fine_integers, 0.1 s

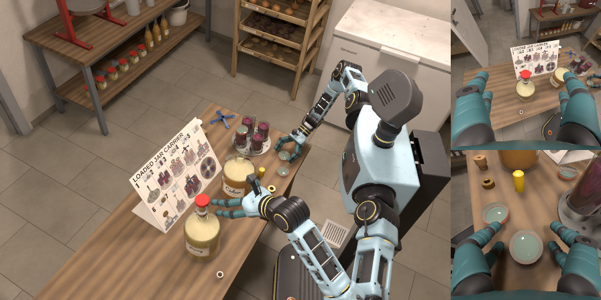R 284 -385 790, 55 56 -62, 72 -70 0, 76, tips 19 -46 131, 19 46 131, -19 46 131, -19 -46 131. L 470 240 1306, 63 -53 -57, -64 -77 0, 112, tips 19 66 131, 19 -66 131, -19 -66 131, -19 66 131. Base. Camera 445 841 2198, 7 -65 -76, -99 -15 4
28445,-38528,79006,-23541,-9947,-11436,7555,1899,-4600,13121,1857,4575,13087,-1857,4599,13122,-1857,-4587,13085,47049,24048,130568,23825,-8717,12454,11170,1857,6609,13105,1857,-6611,13103,-1857,-6612,13102,-1857,6613,13102,0,0,0

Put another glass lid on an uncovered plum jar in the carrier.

28444,-38531,79030,-23566,-9949,-11429,6982,1898,-4051,13121,1857,4027,13086,-1857,4051,13123,-1857,-4031,13084,47066,24042,130549,23830,-8711,12436,11170,1857,6612,13103,1857,-6616,13100,-1857,-6616,13100,-1857,6616,13100,20,9,3
